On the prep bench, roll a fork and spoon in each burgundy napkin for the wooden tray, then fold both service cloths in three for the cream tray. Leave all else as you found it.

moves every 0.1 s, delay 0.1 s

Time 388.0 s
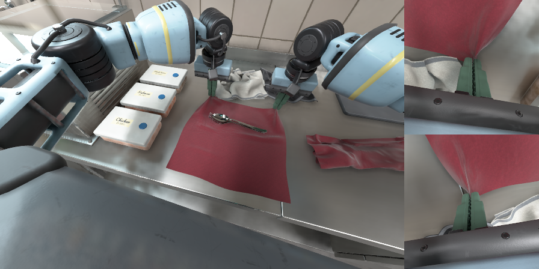C554 R568592345502600508404500529002e600541272 L511592363502600508404500529002e443537321 E517554

R497487490509500497500 L497485490510500497500
R497488488510500497500 L496487488510500497500
R496490486511500497500 L495489485510500497500
R496491484511500497500 L495490483511500496500
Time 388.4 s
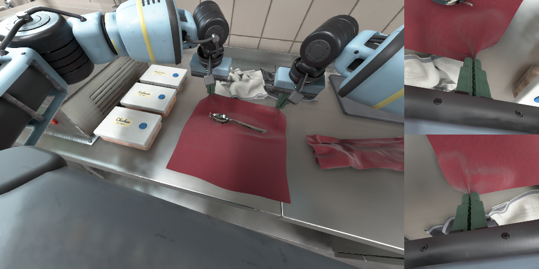C554 R567587340507597523404500529002e608539267 L510586358507597523404500529002e434533321 E517554

R495493482511500496500 L495491481512500496500
R495495481512500496500e515495486 L494494480512500497500
R500501503499500500500e499500501 L499500502500500500500
hold
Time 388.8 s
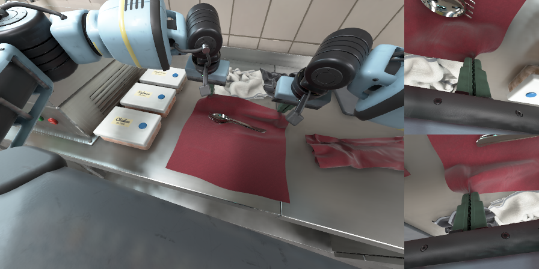C554 R565584334512591539404500528002e615537261 L509583353510594533404500529002e427531321 E517554

hold
hold
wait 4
E505496
E524478
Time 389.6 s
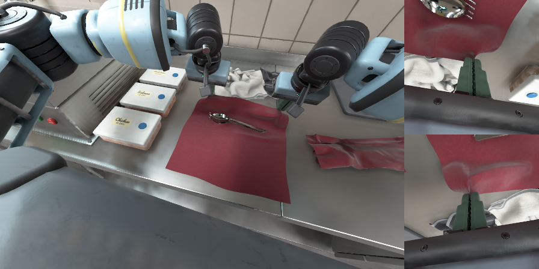C554 R566585336510594533404500529002e613538263 L509583353511594533404500530002e427531320 E517554

E555451
E589421
E615399
E626389
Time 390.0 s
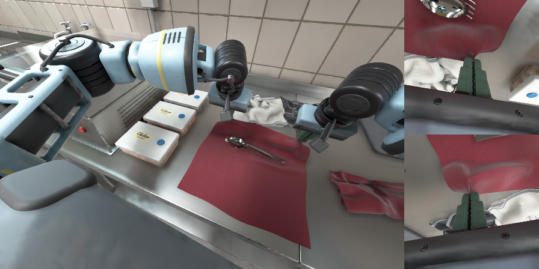C547 R580587325515594532409500542002e616540245 L525585349515594531410500543002e440533328 E525547

E622393
E602410
E569439
hold
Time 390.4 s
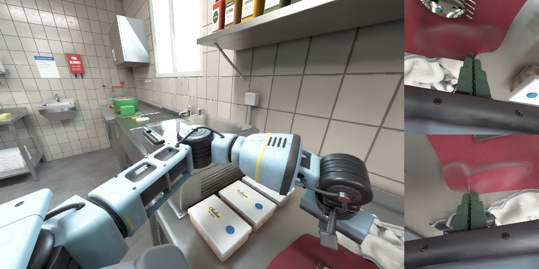C518 R619598263530594518447500585002e605551176 L587596313530594518448500586002e504544343 E559518

hold
hold
hold
hold
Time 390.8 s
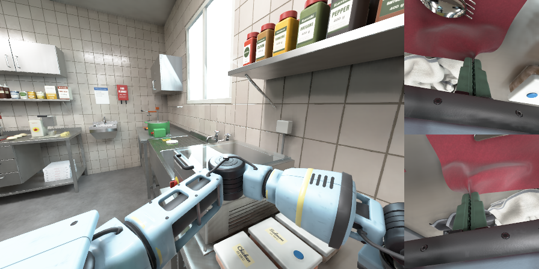C511 R622600248532594514458500591002e598554163 L597599301532594514459500591002e518547342 E566511

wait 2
E490508
E467526
E434552
E402578
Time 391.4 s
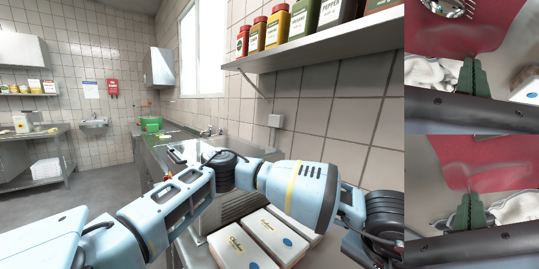C515 R620599257531594517452500587002e602552171 L591597308530594516452500588002e509545343 E562515

E378597
E367605
E371602
E389587
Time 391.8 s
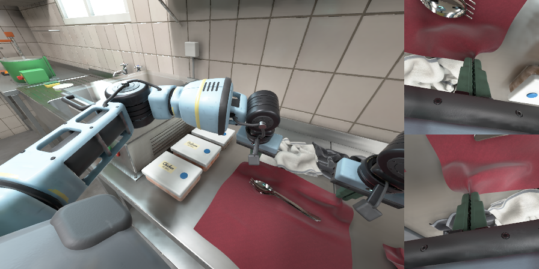C539 R590590314518594530414500552002e617543231 L539588344518594529415500552002e451536333 E532539

E420563
hold
hold
hold
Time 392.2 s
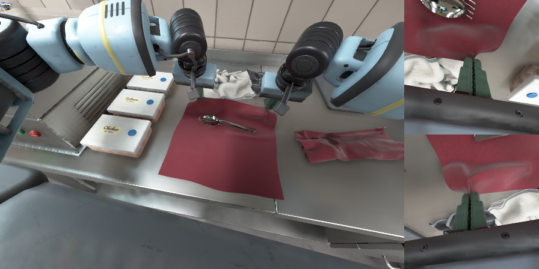C554 R556585341507594534402500520002e610538272 L498583353508594534402500521002e419531313 E512554

hold
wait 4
R499499500 L498500501 B500499501
R498499500 L498500502 B499497502
R498500500500501500500 L498500502 B499495504
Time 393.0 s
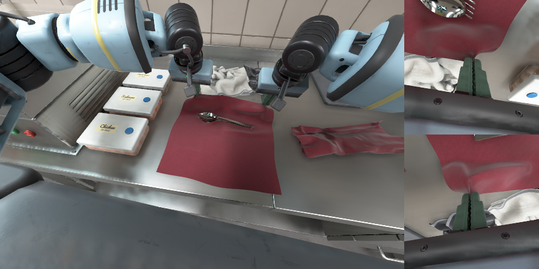C554 R555584342507594534402500519002e610538273 L497583353507594534402500520002e418531312 E512554

R498500500 L499500502500501500500 B499493505
R499500501500501500500 L499500504500502500500 B499491506
R499500501500502500500 L499501504 B498490507
R498500501500502500500 L498500504500501500500 B498489508
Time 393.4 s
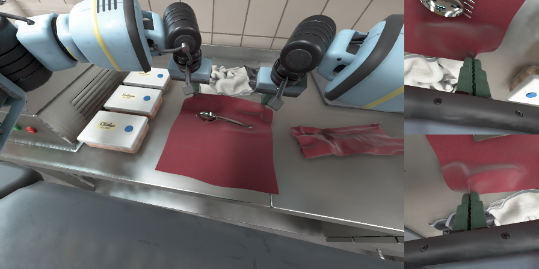C554 R554584342507594534402500521002e609538274 L496583354508594533402500522002e418531313 E512554

R496500500500502500500 L497500504500502500500 B498488510
R496500501500502500500 L498500505500502500500 B498487511
R497500502500502500500 L498500506500502500500 B498486511
R497500501500502500500 L498500506500502500500 B497485511
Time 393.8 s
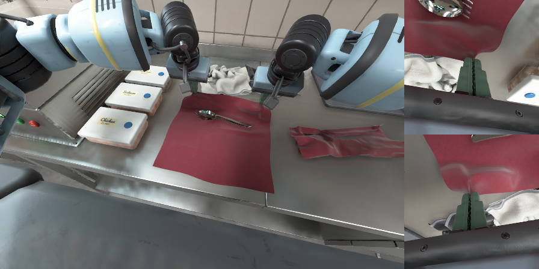C554 R553584343508594534403500523002e608538275 L495583356509594533403500524002e418532312 E512554

R497500501500502500500 L498500506500503500500 B497485511
R496500501500502500500 L498500505500503500500 B497484512
R496500502500502500500 L497500506500502500500 B497484512
R497500502500503500500 L498500506500502500500 B498485512
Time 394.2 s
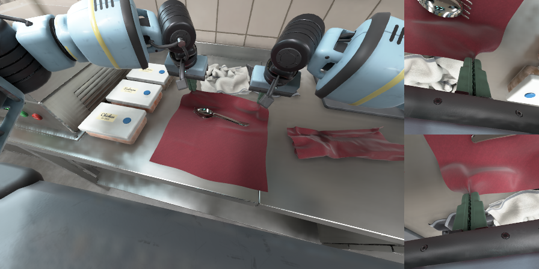C554 R551584344510594533404500527002e605538276 L494583359510594533404500528002e417532313 E512554

R497500501 L498500506500502500500 B498485512
R496500501500502500500 L498500506500502500500 B497485511
R497500501500502500500 L498500505500502500500 B497486511
R497500501500502500500 L499499504500502500500 B498487510
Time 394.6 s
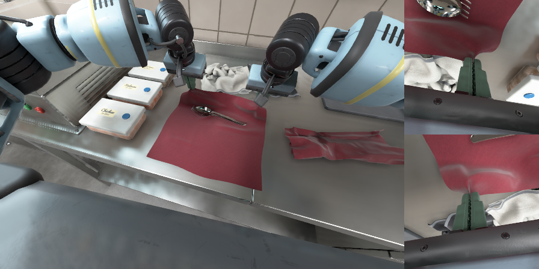C554 R550584344511594533405500530002e604538277 L493583362511594532405500530002e417532312 E512554

R497500502500502500500 L498500505500502500500 B498488509
R498501502 L498501505 B498490508
R498500501500501500500 L499500504500501500500 B499491507
R497500500500501500500 L499499503 B499492506
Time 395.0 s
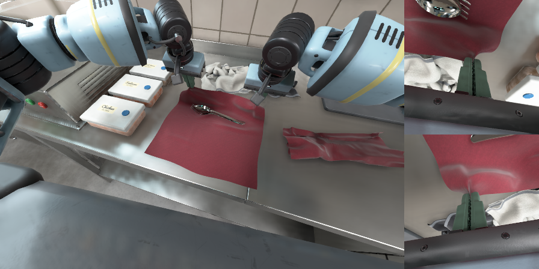C554 R549585345512594533405500533002e602538278 L492583364511594532406500533002e416533312 E512554

R498500501500501500500 L499500503500501500500 B499494505
B499496503
L499500501
B500499501
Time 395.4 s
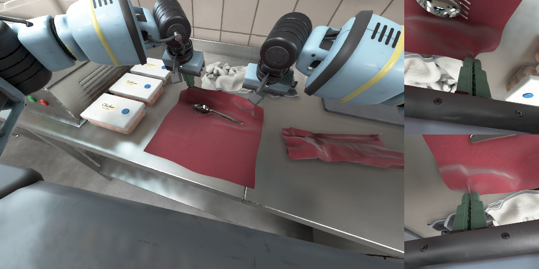C554 R548584345512594533406500534002e601538279 L492583365512594532406500534002e416533312 E512554

hold
hold
hold
hold
R499499497502500499500 L499499497502500499500
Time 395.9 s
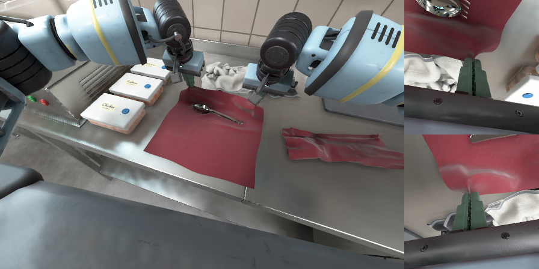C554 R548584345512594533406500534002e601538279 L492583365512594532406500534002e416533312 E512554

R499499494503500499500 L499498494504500499500
R499498492504501499500 L498497492505501499500
R498498491505501498500 L498497491506501498500
R498499490506501498500 L497498490506500497500
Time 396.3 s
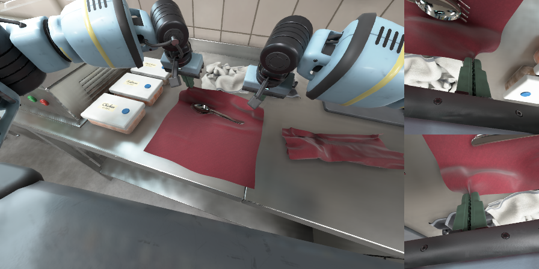C554 R548584343513592537406500534002e603538278 L492582363513592537406500535002e413533311 E512554

R498500489507501498500 L496499489507500497500
R497501487508500497500 L496501488508500498500
R497502486508500497500 L497503487509500497500
R497505486509500497500 L496505486509500496500
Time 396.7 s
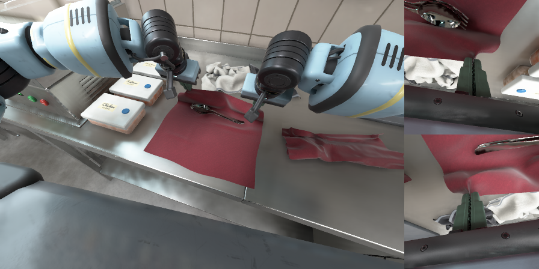C554 R547584338517587546406500535002e605538277 L490582358517587546406500535002e407533309 E512554

R496508485509500497500 L495507486509500497500
R496510486509500496500e501503500 L496509487509500497500
R497510488509500496500 L497510489509500496500
R497510490508500497500 L497510491509500497500
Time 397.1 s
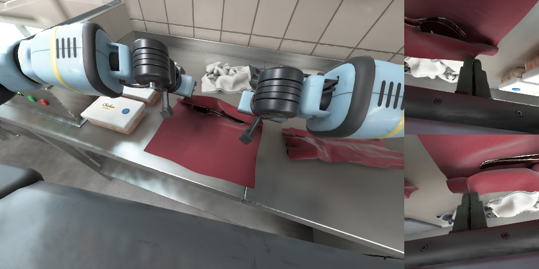C554 R545586332521580556406500535002e606540276 L489584352521580557406500535002e400537307 E512554

R498511491507500497500 L498510492508500497500
R498512493507500497500 L498511494507500497500
R498512495507501498500 L498512494506500498500
R499511496506500498500 L498510496506500498500
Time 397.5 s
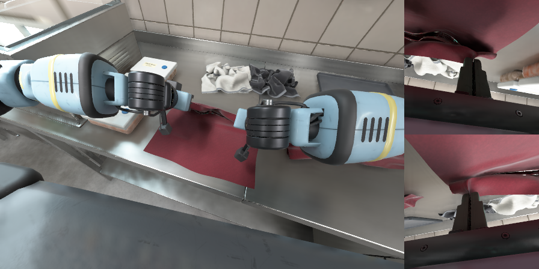C554 R544591328525571566406500535002e605543277 L487589348525571566406500535002e397542305 E512554

R499508497504500498500 L499508498505500498500
R499505498502500499500 L500506498
R500502499501500500500 L500502499501500500500
hold
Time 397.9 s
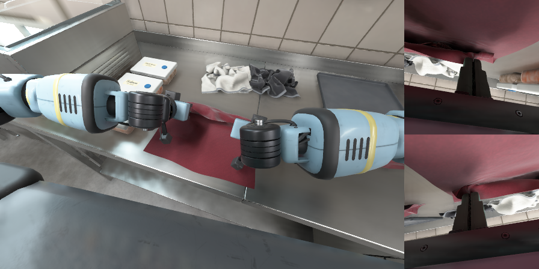C554 R543595326527565571406500535002e604546278 L487593346527564572406500535002e396546304 E512554

R500500500
hold
hold
hold
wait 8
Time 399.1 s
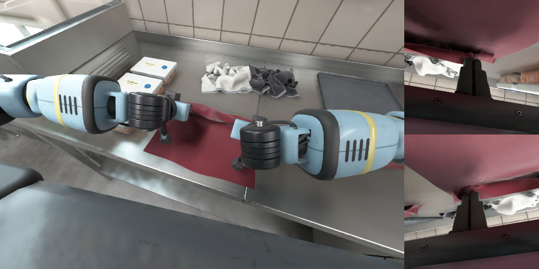C554 R543595326527564572406500535002e604546278 L487593346527564572406500535002e396546304 E512554

hold
R500500500500500500510 L500500500500500500510
R500500500500500500506 L500500500500500500506
hold
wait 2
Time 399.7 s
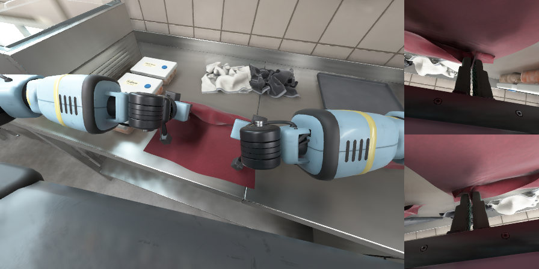C554 R543595326527564572406500535006e604546278 L487593346527564572406500535006e396546304 E512554

hold
R500500500500500500507 L500500500500500500507
hold
hold
hold
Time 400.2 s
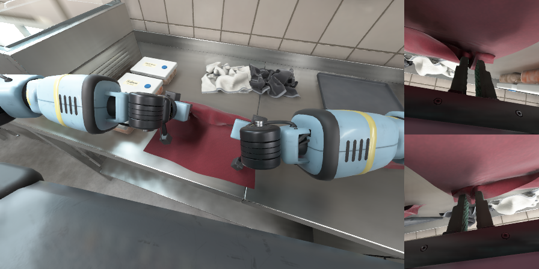C554 R543595326527564572406500535013e604546278 L487593346527564572406500535013e396546304 E512554

R500500499500500500507 L499500500500500500507
hold
L500499499
hold
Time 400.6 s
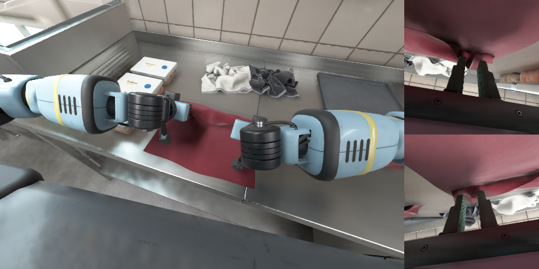C554 R543595326527564572406500535020e604546278 L487593346527564572406500535020e395546304 E512554

R500499500
hold
R499498499500500500503 L500499499500500500503
R499497497 L499496497
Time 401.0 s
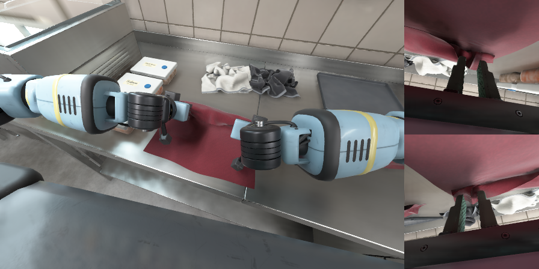C554 R543595326527564572406500535020e604546278 L487593346527564572406500535020e395546304 E512554

R499495495e498493501 L498494495
R498493494e498493501 L498493494
R497493493 L497493493
R497494490 L496494491499500500500
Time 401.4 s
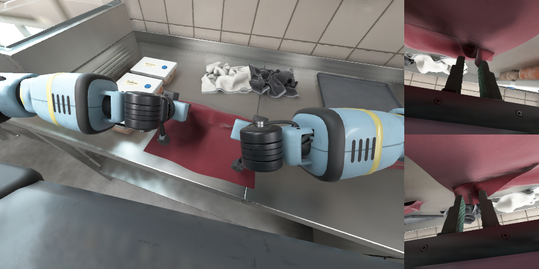C554 R543593324527564572406500535023e603544278 L486591344527564572406500535023e395545303 E512554

R496495487496500501503 L495495488496500502503
R494495485490500504500 L494497485490500504500
R494496482486500505500 L493499482486500505500e500484500
R494497479484499505500e504496498 L491499480484499505500
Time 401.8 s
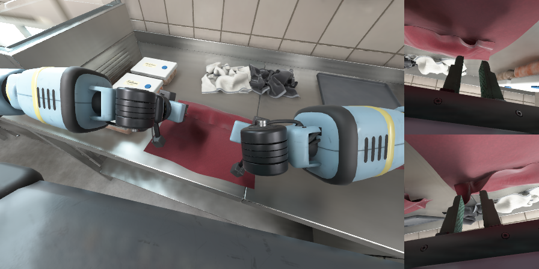C554 R541591319526568569406500535026e603544278 L484589340526568569407500535026e393542303 E512554

R493497476484499505500e501495499 L490499477484499506500
R492497475484500506500e501493499 L489498476484500506500
R491498473484500506504e502494499 L487500474484500506504
R491497472485500505500e500496500 L487498473484500506500
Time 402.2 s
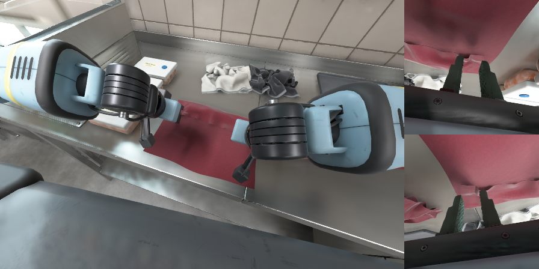C554 R537589308518586548406500534026e604541277 L479588329518586548406500535026e392535302 E512554

R492499470485500505500e500501500 L486499472485500505505
R492499470485499505500e499500500 L485500472486500505500
R491498472486499505500e499497500 L486500473486500505500
R492499473488500504500e500498500 L487500475487500505500
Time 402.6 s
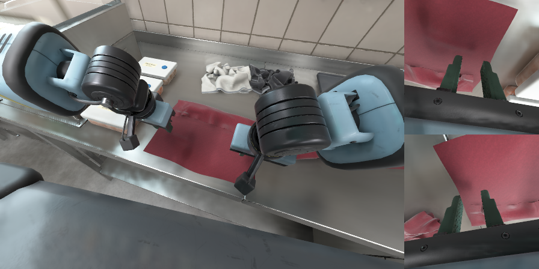C554 R533588295510596527406500534030e605541277 L473588317510596528406500534031e390533300 E512554

R493499475489500504503 L488500477489499504500
R493500477490500503500 L489501479491499503500
R495500484493500502500 L492501485493500503500
R498500493 L497500493
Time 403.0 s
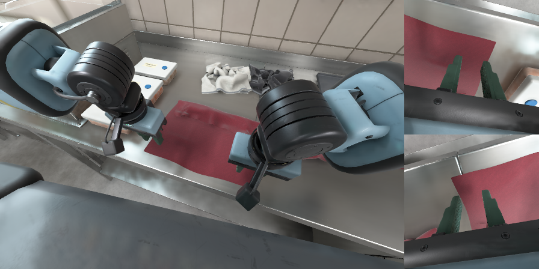C554 R530588285504599512406500534033e604541278 L468588307505599513406500534031e388532298 E512554

L500500499
hold
hold
hold
hold
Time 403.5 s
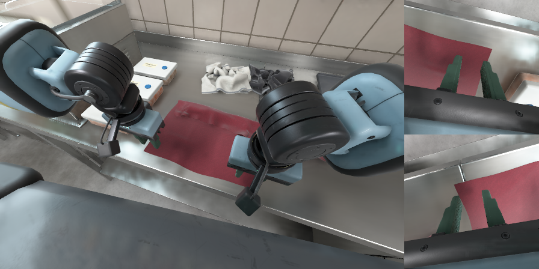C554 R529588282503600508406500534033e604542278 L467588305503600508406500534031e388532298 E512554

R500505500 L499505499
R499511500 L498511498
R498514500 L498514498500501500500
R498514500500501500500 L498514499
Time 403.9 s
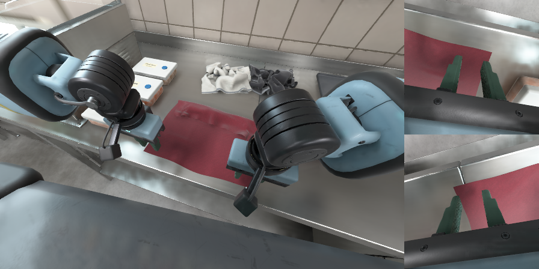C554 R529591282503600508406500534033e604543278 L466591304503600508406500534031e387534298 E512554

R499514500 L498514499
R500513500 L498513499
R500511500 L499511499500501500500
R500509500 L500509499
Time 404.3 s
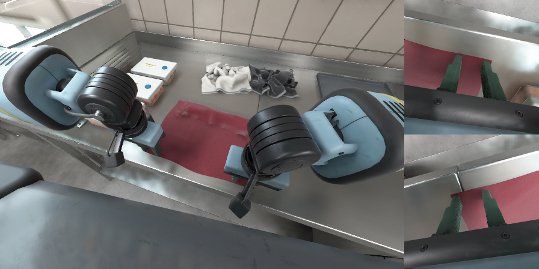C554 R529597282503600508406500535033e604547278 L465597303503600508406500535031e386537298 E512554

R500506500 L500506500
R500504500 L500504500
L500502500
R500501500500501500497
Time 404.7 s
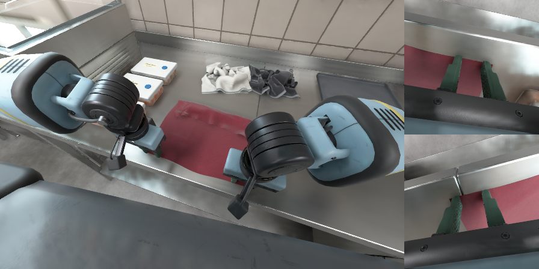C554 R529600282503600508406500535033e604549278 L465599303503600508407500535031e386538298 E512554

hold
hold
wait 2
R499501500500500500497 L501502500500500500497
R498501501500500500492 L502502499500500500492
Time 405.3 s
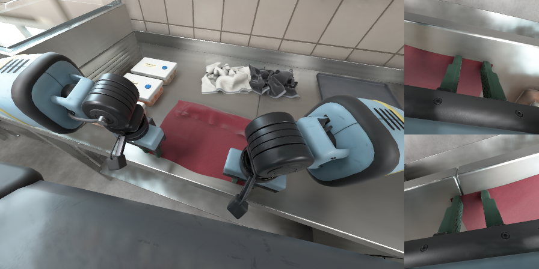C554 R529599282504600508406500535030e604549278 L465599303503600508406500535031e386538298 E512554

R498501501 L502502499
R498501501500500501496 L502502499500500500490
R498501501 L502502499
R498501501500500500496 L502502499
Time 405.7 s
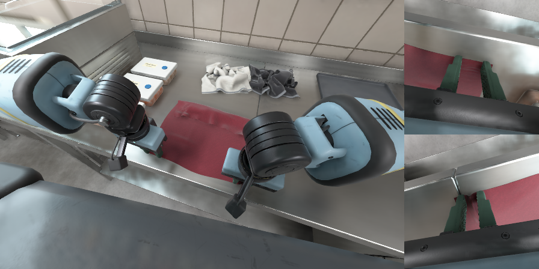C554 R528600282503600508406500535018e603549278 L466599303503600508407500536031e387538299 E512554

R498501501 L502502499500500500490
R498501501500500500496 L502502500500500500490
R498501501 L502502499
R498501501500500500497 L502502499499500500497
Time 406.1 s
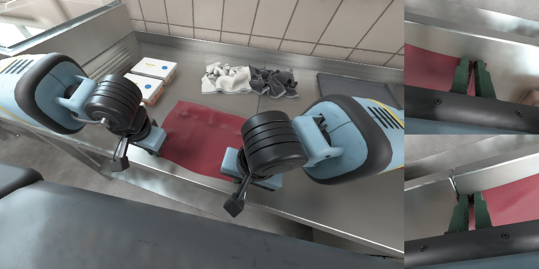C554 R527600283503600508406500535010e602549278 L467599303503600509407500536011e388539299 E512554

R497501501 L502502499
R497501501500500500495 L502502500500500500495
L502502499
R499501501 L502502499
